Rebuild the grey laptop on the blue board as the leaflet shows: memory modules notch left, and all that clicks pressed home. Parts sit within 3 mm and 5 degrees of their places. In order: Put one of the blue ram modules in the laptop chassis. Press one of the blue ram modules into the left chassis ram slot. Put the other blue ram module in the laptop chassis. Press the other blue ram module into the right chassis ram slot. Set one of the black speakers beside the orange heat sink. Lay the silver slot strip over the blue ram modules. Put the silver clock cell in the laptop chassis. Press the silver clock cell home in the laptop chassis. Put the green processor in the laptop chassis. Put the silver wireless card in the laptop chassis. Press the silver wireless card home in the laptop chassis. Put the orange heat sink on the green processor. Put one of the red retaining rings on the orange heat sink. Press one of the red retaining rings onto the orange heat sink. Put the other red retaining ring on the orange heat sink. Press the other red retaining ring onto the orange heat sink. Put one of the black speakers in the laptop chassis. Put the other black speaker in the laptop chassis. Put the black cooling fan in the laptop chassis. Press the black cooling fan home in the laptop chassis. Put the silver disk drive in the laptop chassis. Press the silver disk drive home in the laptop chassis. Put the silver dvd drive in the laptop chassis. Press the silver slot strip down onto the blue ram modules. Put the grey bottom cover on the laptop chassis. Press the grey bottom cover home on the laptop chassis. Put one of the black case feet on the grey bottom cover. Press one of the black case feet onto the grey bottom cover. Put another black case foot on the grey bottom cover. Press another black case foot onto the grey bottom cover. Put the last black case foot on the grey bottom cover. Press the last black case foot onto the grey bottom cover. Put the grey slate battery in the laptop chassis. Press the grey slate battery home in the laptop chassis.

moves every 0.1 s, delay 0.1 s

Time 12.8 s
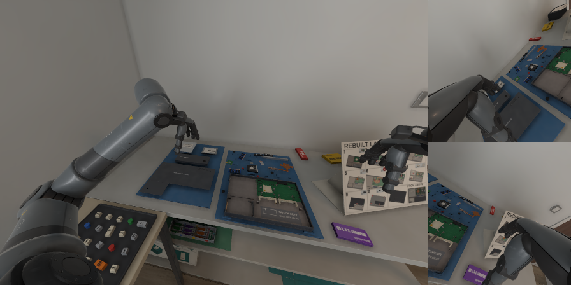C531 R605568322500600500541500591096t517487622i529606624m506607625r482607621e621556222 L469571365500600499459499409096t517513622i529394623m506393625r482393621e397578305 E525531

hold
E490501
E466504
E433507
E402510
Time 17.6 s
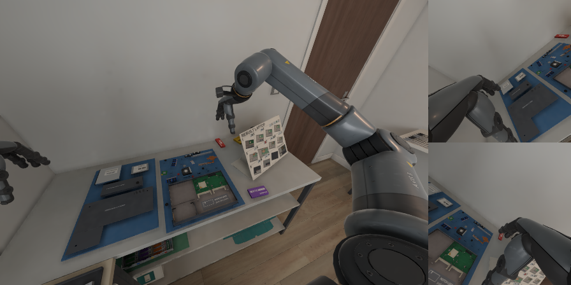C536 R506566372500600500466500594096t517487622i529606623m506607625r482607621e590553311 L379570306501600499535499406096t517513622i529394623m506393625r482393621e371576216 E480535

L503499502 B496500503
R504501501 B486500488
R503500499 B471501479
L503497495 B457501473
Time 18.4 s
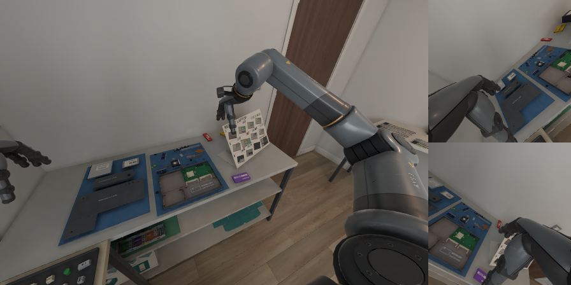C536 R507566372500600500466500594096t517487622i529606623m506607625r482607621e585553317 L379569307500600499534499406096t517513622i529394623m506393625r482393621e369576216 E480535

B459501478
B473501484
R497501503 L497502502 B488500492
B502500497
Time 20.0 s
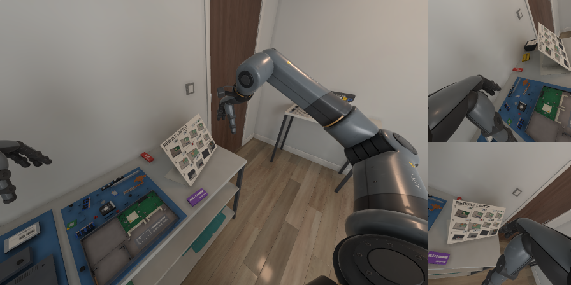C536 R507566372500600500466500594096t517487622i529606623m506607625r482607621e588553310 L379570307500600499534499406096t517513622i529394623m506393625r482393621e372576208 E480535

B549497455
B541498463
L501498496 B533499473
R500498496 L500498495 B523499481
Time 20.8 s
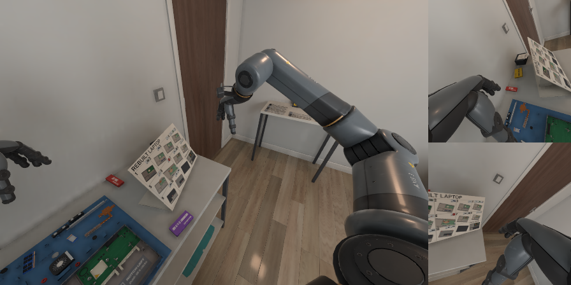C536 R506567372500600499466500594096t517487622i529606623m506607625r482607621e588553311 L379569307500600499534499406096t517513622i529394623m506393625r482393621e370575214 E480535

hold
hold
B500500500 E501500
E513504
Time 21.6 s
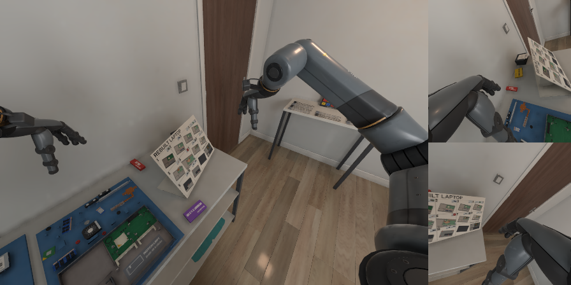C539 R534565367500600500484500599096t517487622i529606623m506607625r482607621e603552293 L397568328500600499516499401096t517513622i529394623m506393625r482393621e370574239 E491539

E642541
E645541
E636538
E615532
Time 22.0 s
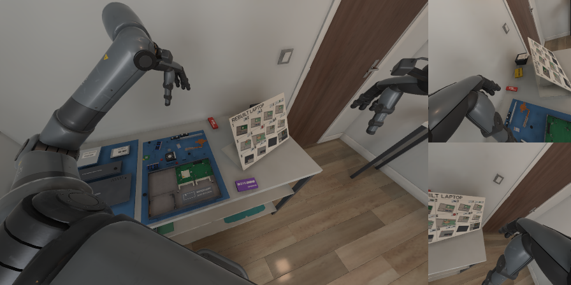C549 R608561321500600500544500590096t517487622i529606623m506607625r482607621e621548221 L472564368500600499456499410096t517513622i529394623m506393625r482393621e400570310 E526549

E584524
E548514
hold
hold
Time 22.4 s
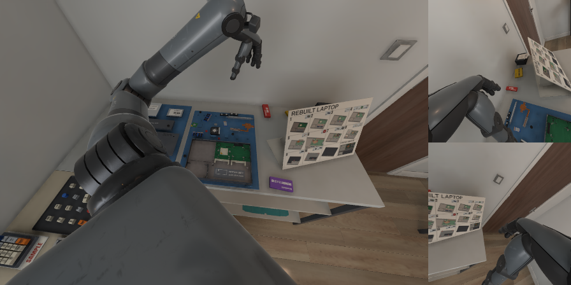C555 R633559278500600500572500569096t517487622i529606623m506607625r482607621e610546179 L522562369499600499428499431096t517513622i529394623m506393625r482393621e434568340 E547554

hold
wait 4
Lm500508500r500502501
Lm500530495r502525501
Lm500553475r505555485
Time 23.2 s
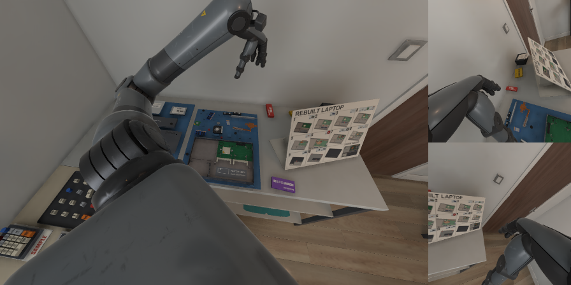C555 R634559276500600500573500568096t517487622i529606623m506607625r482607621e610546177 L524562369499600499427499432096t517513622i529394623m506394625r482393621e435568341 E548555

Li500501500m500553454r505561459
Lm500533456r503541446
hold
Lr500502482
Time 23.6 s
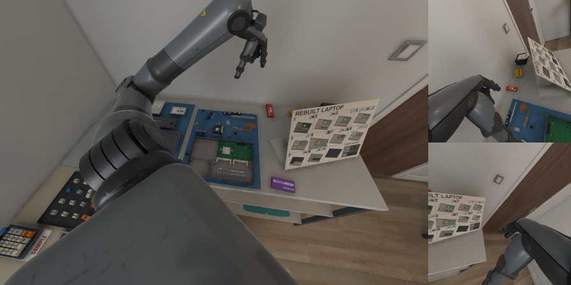C555 R634559276500600500573500568096t517487622i529606623m506607625r482607621e610546177 L524562369499600499427499432072t517513622i529395624m506454584r487458586e435568341 E548555

Lr500500495
L499502500t500497501i499508501
L495508501500502500500t500492502i499514502
L491516503500504500500t500489502i499511501
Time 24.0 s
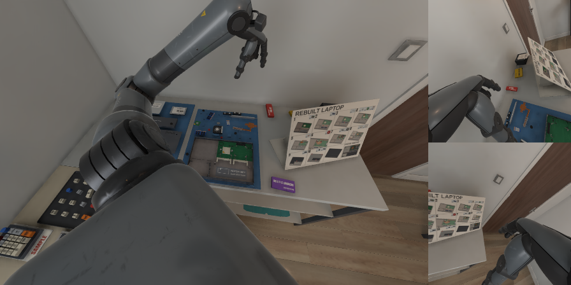C555 R634559276500600500573500568096t517487622i529606623m506607625r482607621e610546177 L524562369499600499427499432070t517513622i529397624m506456575r487460567e435569340 E548555

L485527505500506500500t500490501i499506500
L480536506500508500500t500495500i500504500
L477541507500510500500t500497500
L476543508500511500500t500496500i500502500
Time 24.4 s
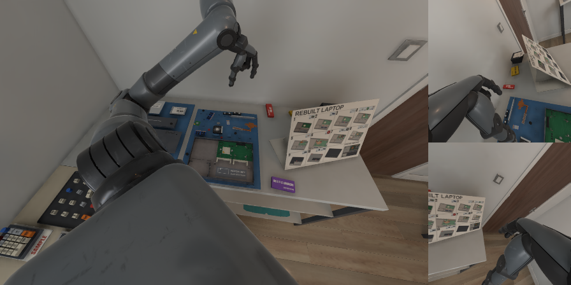C555 R634559276499600500573500568096t517487622i529606623m506607625r482607621e610546177 L518573371499600499421499439052t517501624i528409625m506456575r487460567e429577334 E548555

L476544508500510500500t500495500i500505500r500500499
L476545508500510500500t500483500i498518499m500500497r500500497
L476545508500511500500t500499500i500502500m500500499r500500499
L476545508500511501500t500503499i501494499m500500501r500500501
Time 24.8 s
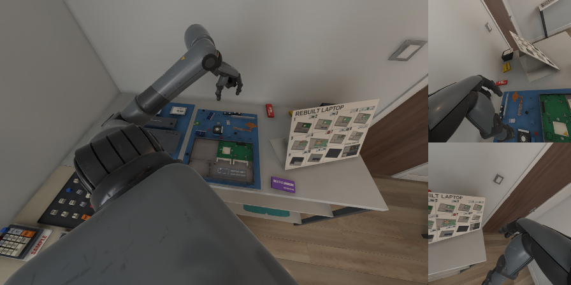C555 R634559276499600500573500568096t517487622i529606623m506607625r482607621e610546177 L507593374500600499412500452042t517495624i527416625m506456575r487460566e420588321 E548555

L476544508501510501500i501489500m500500502
L476544508501510500500t500504499m500500501
L476544508500510500500
L476545508500511500500
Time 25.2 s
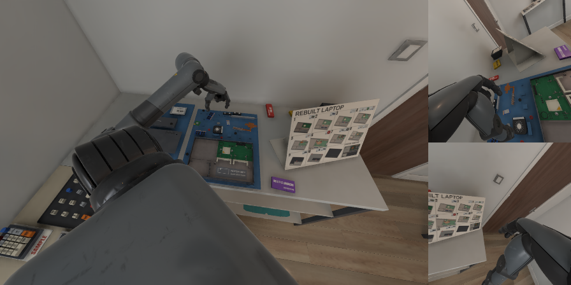C555 R634559276500600500573500568096t517487622i529606623m506607625r482607621e610546177 L496613377500600500405500467047t517497623i527411625m506456575r487460567e415594311 E548555

L475545508500511500500
L475544508500510500500
L476544508500510501500
L477544508501510501500
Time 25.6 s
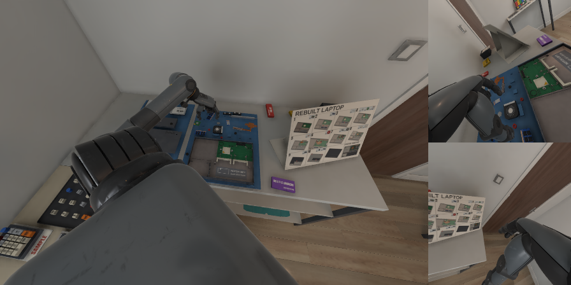C555 R634559276500600500573500568096t517487622i529606623m506607625r482607621e610546177 L485633381500600499401500483048t517497623i527411625m506456575r487460567e414596306 E548555

L478541507501510500500
L481536506500509500500
L488527504500505500500
L495518502501502500500
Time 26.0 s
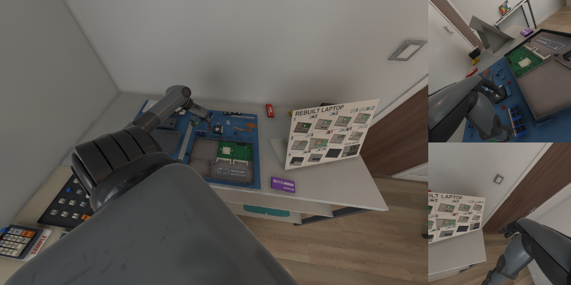C555 R634559276500600500573500568096t517487622i529606623m506607625r482607621e610546177 L476651384500600499400500498048t517497623i527411625m506456575r487460567e416597307 E548555

L498509500
hold
L500499500500500501500
L500499500
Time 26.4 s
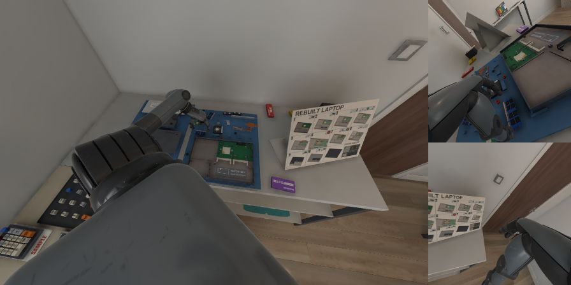C555 R634559276500600500573500568096t517487622i529606623m506607625r482607621e610546177 L474656384500600500400500500048t517497623i527411625m506456575r487460567e417598307 E548555

hold
hold
hold
L500503496
L500506493
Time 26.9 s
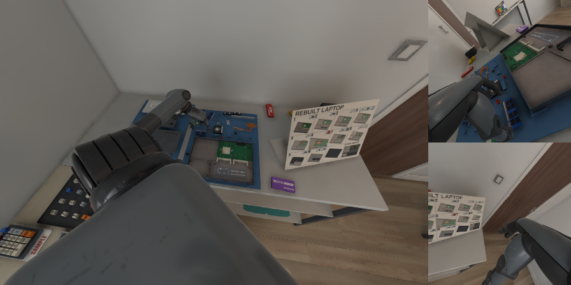C555 R634559276500600500573500568096t517487622i529606623m506607625r482607621e610546177 L474656384500600500400500500048t517497623i527411625m506456575r487460567e417598307 E548555

L499509494
L500510498
L500510499
L500509500
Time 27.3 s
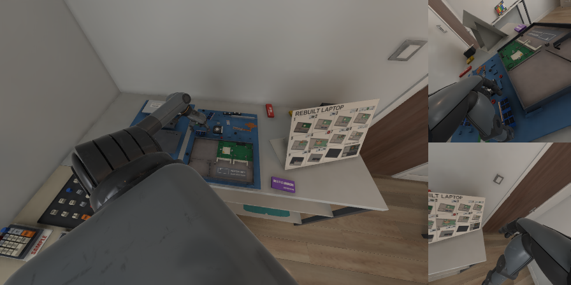C555 R634559276500600500573500568096t517487622i529606623m506607625r482607621e610546178 L474659382499600500400499500048t517497623i527411625m506456575r487460567e417599305 E548555

L500505500
L500501500t500498498i500502496
L500502500t500495493i500505493
L500504500i500504493
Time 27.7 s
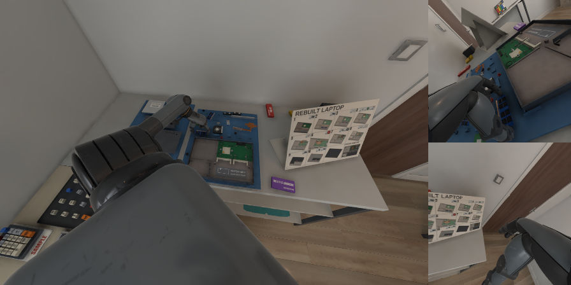C555 R634559276500600500573500568096t517487622i529606623m506607625r482607621e610546177 L474662382499600500400499500047t517497623i527412624m506456575r487460567e417600305 E548555

L500504500t500496493i500504493
L500504500t500498501i500501501
L500504500t500496503i500505502m500500498r500500498
L500503500m500500497r500500497
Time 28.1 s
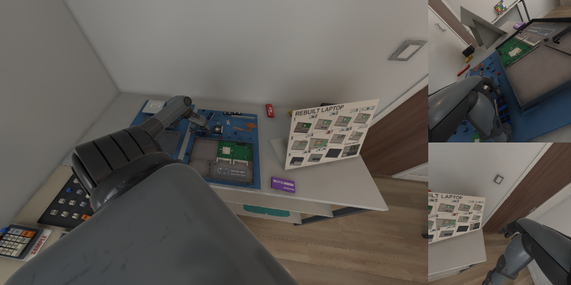C555 R634559276500600500573500568096t517487622i529606623m506607625r482607621e610546177 L474664382500600500400500500040t517493616i527415616m506456575r487460567e418600305 E548555

Lt501492499i500508498
Lt501491498i499508497m500500497r500500497
Lt501490497i499509497m500500497r500500497
hold
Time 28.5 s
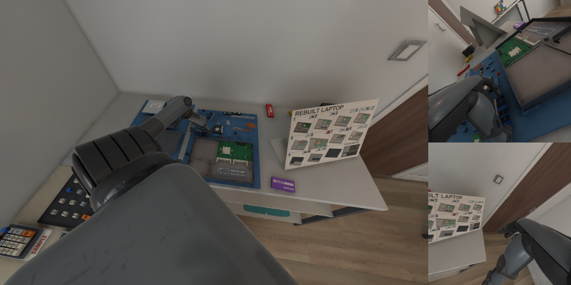C555 R634559276500600500573500568096t517487622i529606623m506607625r482607621e610546178 L474664383499600500400499500041t517493618i527415618m506456572r487460564e418600306 E548555

L500503499t501493499i499511499m500500497r500500497
Lt501497499i499508499m500500497r500499498
hold
hold
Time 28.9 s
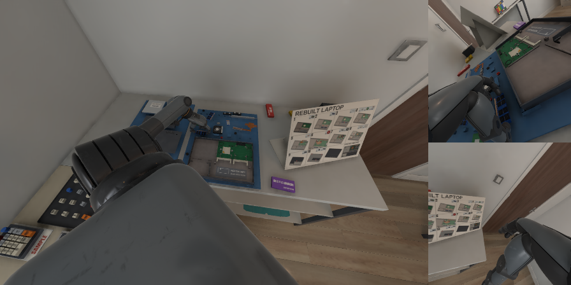C555 R634559276500600500573500568096t517487622i529606623m506607625r482607621e610546178 L474664383500600500400500500039t517491617i527415617m506456568r487459560e418600306 E548555

Lm500500501r500500501
hold
hold
hold
hold
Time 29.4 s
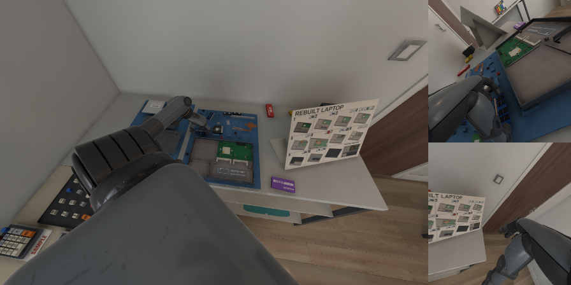C555 R634559276500600500573500568096t517487622i529606623m506607625r482607621e610546178 L474664383500600500400500500040t517492616i527415616m506456568r487459561e418600306 E548555

hold
Lt501497500i500503500
Lt500501500i500501500
Lt500501502i500499502
Li500499503
Lt500501503i500498504
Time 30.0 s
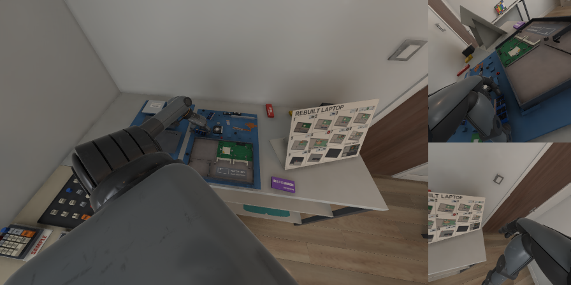C555 R634559276500600500573500568096t517487622i529606623m506607625r482607621e610546177 L474664382500600500400500500041t517493617i527415617m506456568r487459561e418600305 E548555

hold
Lt500502502
Lt500503502
L499502500t500508505i501495504
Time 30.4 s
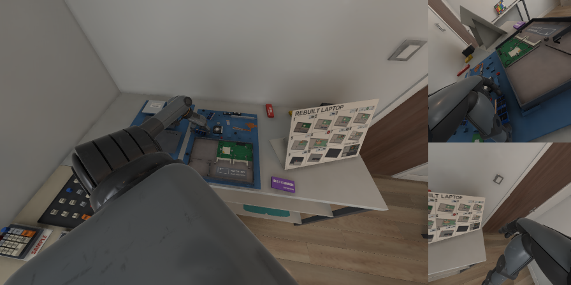C555 R634559276500600500573500568096t517487622i529606623m506607625r482607621e610546178 L474663383499600500400499500041t517492619i527414621m506456568r487459561e418600306 E548555

L499501500t500506504
L498498500t500505503i500498503
L497496500t500505500i500501500
L498491500i500501500m500500501r500500501
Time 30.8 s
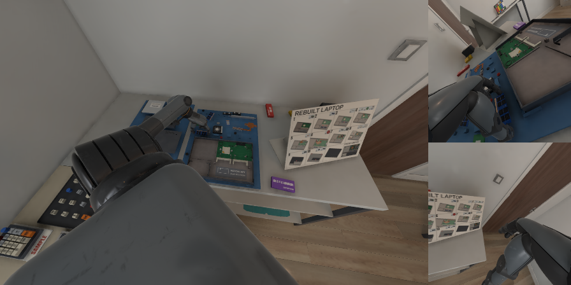C555 R634559276499600500573500568096t517487622i529606623m506607625r482607621e609546178 L474662382499600500400499500048t517496624i528409624m506456568r487459561e418600306 E547555

L499488500m500500503r500501503
L501490499m500500505r500501504
Lm500500505r500501504
Lr500500503
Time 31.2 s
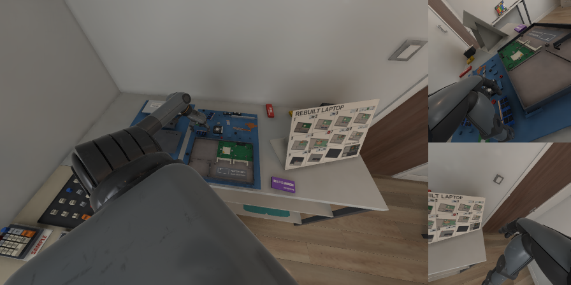C555 R634559276500600500573500568096t517487622i529606623m506607625r482607621e610546178 L474658382499600500400499500048t517497624i528410624m506456572r487460564e416599305 E548555

Lm500500502
hold
hold
hold
L500496500
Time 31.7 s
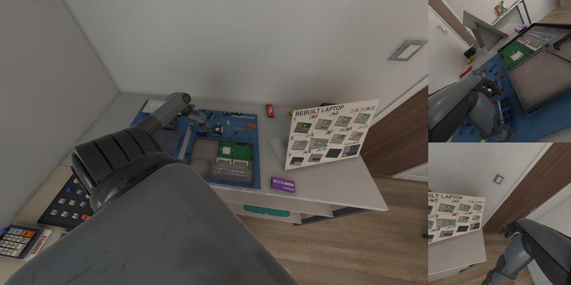C555 R634559276500600500573500568096t517487622i529606623m506607625r482607621e610546177 L474658382499600500400499500048t517497623i528410624m506456575r487460566e417599305 E548555

L500494500
L502494501
L504496501500501500500
hold
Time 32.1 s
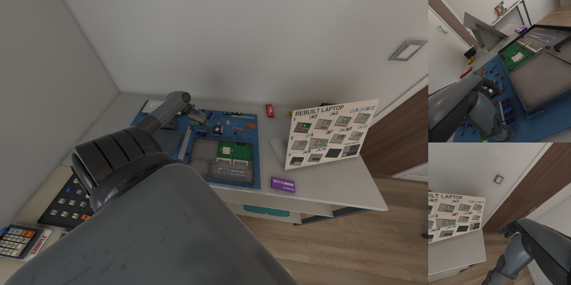C555 R634559276500600500573500568096t517487622i529606623m506607625r482607621e610546177 L475657382500600500400500500048t517497623i528410624m506456575r487460566e416598305 E548555

hold
hold
hold
hold
L500504500
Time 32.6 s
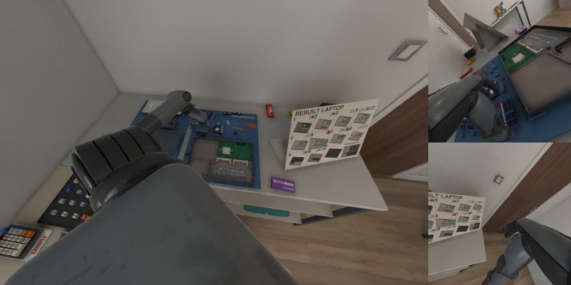C555 R634559276500600500573500568096t517487622i529606623m506607625r482607621e610546177 L475656382499600500400499501048t517497623i528410624m506456575r487460566e416598306 E548555

L501508500
L501509500
L500509500
L500509500
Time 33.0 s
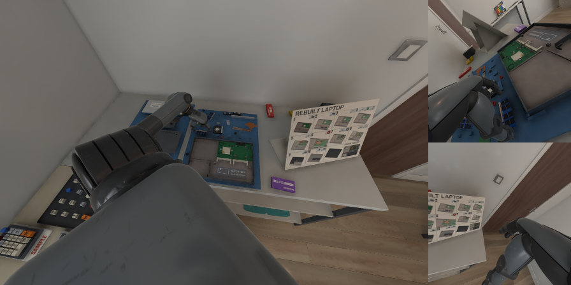C555 R634559276500600500573500568096t517487622i529606623m506607625r482607621e610546177 L475659382499600500400499501048t517497623i528410624m506456575r487460566e417599306 E548555

L500507499
L500504499
L500502500t500498498i500504496
L500502500t500495493i500506493
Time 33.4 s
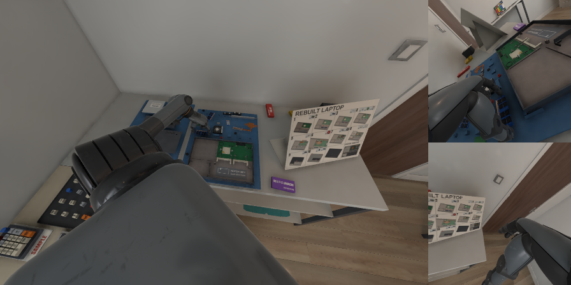C555 R634559276500600500573500568096t517487622i529606623m506607625r482607621e610546177 L475662382499600500400499501048t517497623i528410624m506456575r487460566e418600306 E548555

L500503500i500505493
L500504500t500496493i500504493
L500504500t500496493i500505493
L500504500t500496494i500503497
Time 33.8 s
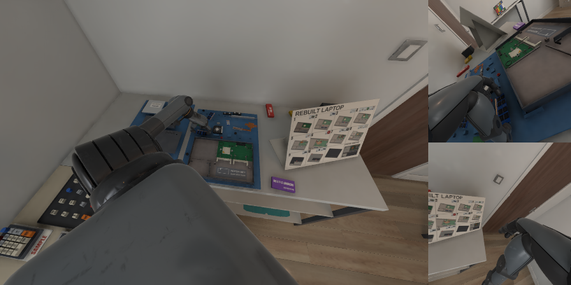C555 R634559276500600500573500568096t517487622i529606623m506607625r482607621e610546177 L475663382500600500400500501039t517492616i527416615m506456575r487460566e418600306 E548555

L500503500t500496502i500504502
Lt500493501i499509499m500500497r500500497
L500500500t500493499i499507497
Lt500495498i500504497m500500497r500500497
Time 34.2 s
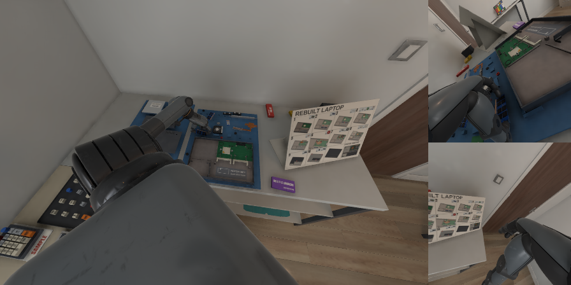C555 R634559276500600500573500568096t517487622i529606623m506607625r482607621e610546178 L475664383499600500400499501032t517488614i527423614m506456573r487460565e419600306 E548555

Lm500500497r500500497
Lt500497499i500499500m500500497r500499498
Li500500499m500500497r500499498
Lt500495499i500501499m500500497r500499498
Li500502499r500499498
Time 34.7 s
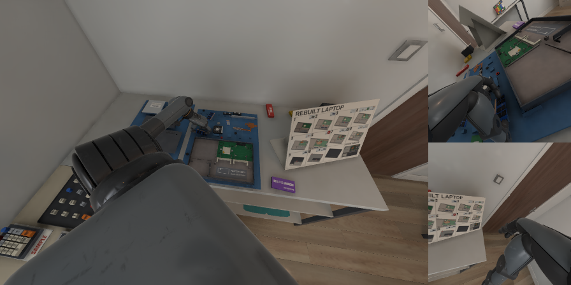C555 R634559276500600500573500568096t517487622i529606623m506607625r482607621e610546177 L475664382499600500400499501029t517486612i526425611m506456569r487459561e419600306 E548555

Li500501500r500500499
Lt500499501i500497503m500500503r500501502
Lt500503502i500492505m500500506r500501505
Lt500504502i501491505m500500507r500500506
Lt500505503i501491504m500500505r500501505
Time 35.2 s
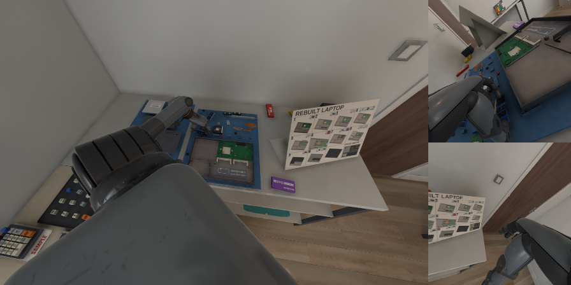C555 R634559276500600500573500568096t517487622i529606623m506607625r482607621e610546178 L475664382499600500400499501031t517487613i527423613m506456570r487459562e419600306 E548555

Lt500505503i500496502
L500500500t500508507i500495506
L500497500t501508509i500497508
L499495500t501506507
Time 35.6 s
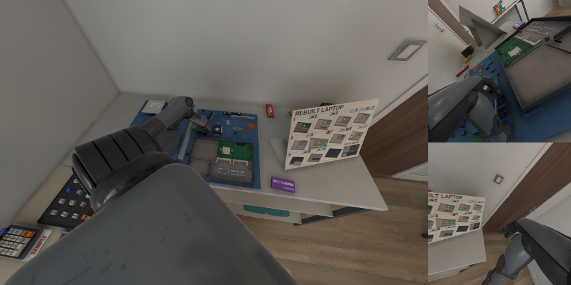C555 R634559276500600500573500568096t517487622i529606623m506607625r482607621e610546177 L476664382500600500400500501041t517493617i527415618m506456575r487460567e419600306 E548555

L499493499t501502503i500495504
L499491500i500498501
L500489500t499499500i500499500
L500491500
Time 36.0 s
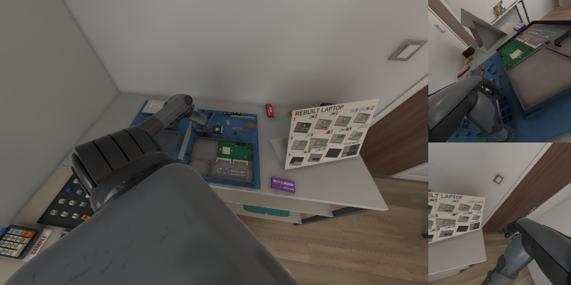C555 R634559276500600500573500568096t517487622i529606623m506607625r482607621e610546177 L475661382499600500400499501048t518497623i528409625m506456575r487460567e418600306 E548555

hold
L500499500
hold
hold
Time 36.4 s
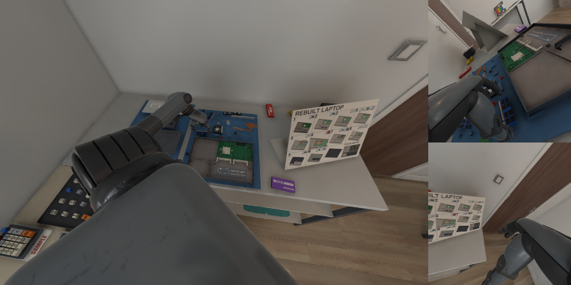C555 R634559276500600500573500568096t517487622i529606623m506607625r482607621e610546178 L475658382499600500400499501048t517497624i527410625m506456575r487460567e417599306 E548555

hold
hold
L500496500
L500493500
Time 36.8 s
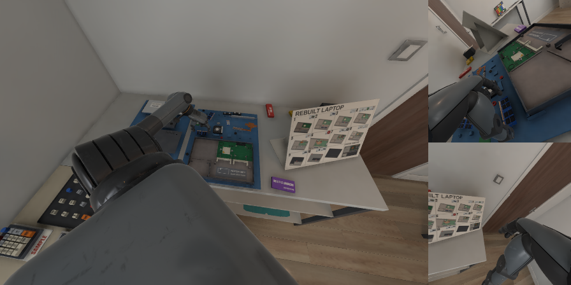C555 R634559276500600500573500568096t517487622i529606623m506607625r482607621e610546177 L476658382499600500400499501048t517497624i527410625m506456575r487460567e417599306 E548555

L501494502500499500500
L503496504500498500500
L502498504
hold
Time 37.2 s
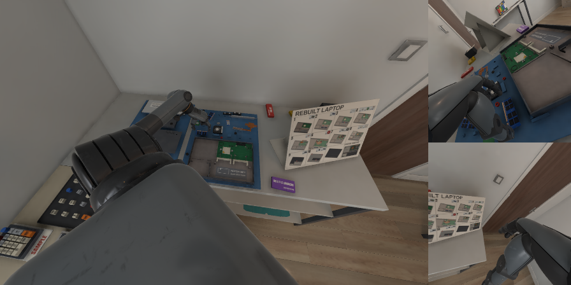C555 R634559276500600500573500568096t517487622i529606623m506607625r482607621e610546177 L476656384499600500400499499048t517497624i527410625m506456575r487460567e417599307 E548555

hold
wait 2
L501504500
L501508500
L500509500
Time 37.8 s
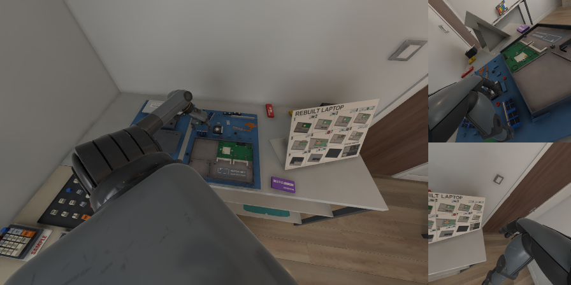C555 R634559276500600500573500568096t517487622i529606623m506607625r482607621e610546177 L476657384499600500400499499048t517497624i527410625m506456575r487460567e418599307 E548555

L500509500
L500509500
L500508500
hold
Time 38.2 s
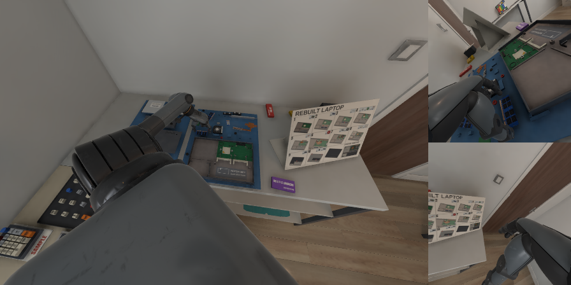C555 R634559276500600500573500568096t517487622i529606623m506607625r482607621e610546177 L476661384500600500400500499048t517497624i527410625m506456575r487460567e419600307 E548555

L500501499t500499498i500503496
L500502499t500495493i500505493
L500504500
L500504500t500496493i500504493
